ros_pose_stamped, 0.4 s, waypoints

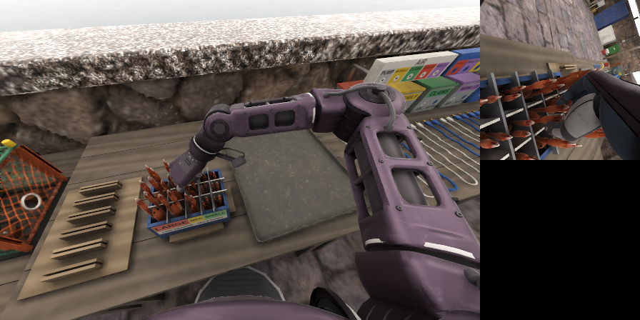R 358 127 145, 22 21 -95, -69 72 0, 13, tips 12 22 105, 13 58 105, 6 37 57, -8 34 51, -18 34 46. Base. Head -1 50. Camera 128 -3 516, 64 -2 -77, -3 -100 0
pose: {position: {x: 0.3576, y: 0.1269, z: 0.1448}, orientation: {x: -0.368, y: 0.917, z: 0.058, w: 0.143}}
gripper: {position: 0.0130}
thumb: {thumb_x: 0.0124, thumb_y: 0.0218, thumb_z: 0.1046}
index: {index_x: 0.0130, index_y: 0.0577, index_z: 0.1055}
middle: {middle_x: 0.0057, middle_y: 0.0370, middle_z: 0.0574}
ring: {ring_x: -0.0082, ring_y: 0.0343, ring_z: 0.0510}
little: {little_x: -0.0178, little_y: 0.0338, little_z: 0.0460}
base: {forward: 0.0000, left: 0.0000, turn_left: 0.000}
head: {pan: -0.026, tilt: 0.872}

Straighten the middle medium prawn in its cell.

pose: {position: {x: 0.3572, y: 0.1262, z: 0.1456}, orientation: {x: -0.368, y: 0.917, z: 0.057, w: 0.142}}
gripper: {position: 0.0170}
thumb: {thumb_x: 0.0125, thumb_y: 0.0184, thumb_z: 0.1046}
index: {index_x: 0.0127, index_y: 0.0610, index_z: 0.1055}
middle: {middle_x: 0.0056, middle_y: 0.0370, middle_z: 0.0576}
ring: {ring_x: -0.0083, ring_y: 0.0340, ring_z: 0.0513}
little: {little_x: -0.0176, little_y: 0.0333, little_z: 0.0465}
base: {forward: -0.0002, left: 0.0001, turn_left: 0.000}
